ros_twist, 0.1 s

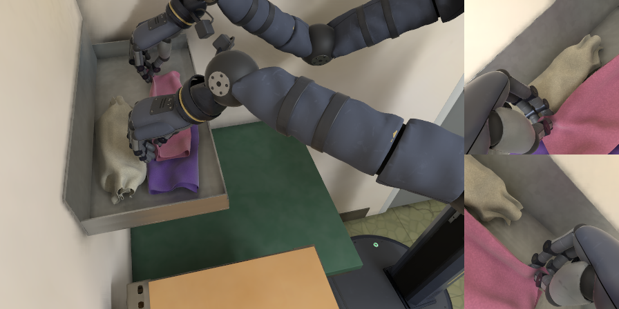R 704 -366 348, 13 -10 -99, 99 -5 14, 0, tips 15 51 120, 26 56 126, 3 57 126, -13 51 122, -28 53 109. L 725 -148 360, 13 -14 -98, -92 36 -18, 0, tips 18 -46 121, 23 -58 126, 5 -56 125, -13 -51 122, -28 -53 109. Camera 713 286 818, -18 -62 -76, -96 28 -1

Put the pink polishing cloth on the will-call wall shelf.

right_twist: {linear: {x: 0.006, y: -0.002, z: 0.004}, angular: {x: 0.00, y: 0.00, z: 0.00}}
right_gripper: {position: 0.000}
right_thumb: {thumb_x: -0.014, thumb_y: -0.069, thumb_z: 0.046}
right_index: {index_x: 0.003, index_y: 0.035, index_z: 0.017}
right_middle: {middle_x: -0.002, middle_y: 0.029, middle_z: 0.010}
right_ring: {ring_x: 0.000, ring_y: 0.015, ring_z: 0.000}
right_little: {little_x: -0.001, little_y: 0.010, little_z: 0.000}
left_twist: {linear: {x: 0.001, y: -0.001, z: 0.004}, angular: {x: 0.00, y: 0.00, z: 0.00}}
left_gripper: {position: 0.000}
left_thumb: {thumb_x: -0.008, thumb_y: 0.064, thumb_z: 0.047}
left_index: {index_x: 0.001, index_y: -0.034, index_z: 0.017}
left_middle: {middle_x: 0.000, middle_y: -0.018, middle_z: 0.013}
left_ring: {ring_x: 0.000, ring_y: -0.015, ring_z: 0.000}
left_little: {little_x: 0.000, little_y: -0.015, little_z: 0.000}
